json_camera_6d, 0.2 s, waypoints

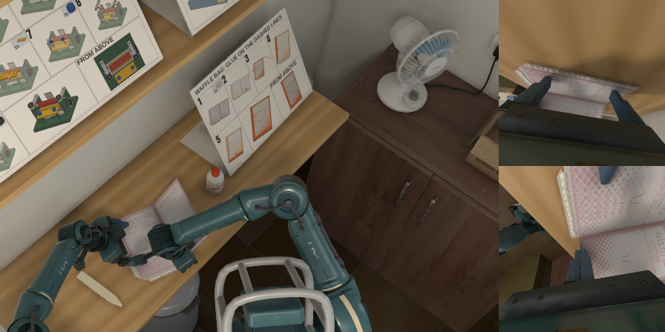R -164 227 1639, 15 28 95, -57 -76 31, 0. L -308 204 1677, 49 19 85, -48 -75 45, 110. Base. Camera 1551, 7 -54 -84
{"right": {"position": [-0.164, 0.227, 1.639], "rotation": [-0.805, 0.592, -0.049, -0.575, -0.756, 0.313], "gripper": 0.000}, "left": {"position": [-0.308, 0.204, 1.677], "rotation": [-0.727, 0.627, 0.280, -0.478, -0.755, 0.449], "gripper": 0.110}, "base": [0.000, 0.000, 0.000]}

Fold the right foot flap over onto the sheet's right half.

{"right": {"position": [-0.165, 0.229, 1.642], "rotation": [-0.795, 0.607, -0.017, -0.579, -0.750, 0.320], "gripper": 0.000}, "left": {"position": [-0.309, 0.210, 1.685], "rotation": [-0.735, 0.623, 0.267, -0.478, -0.756, 0.448], "gripper": 0.110}, "base": [0.000, 0.000, 0.000]}
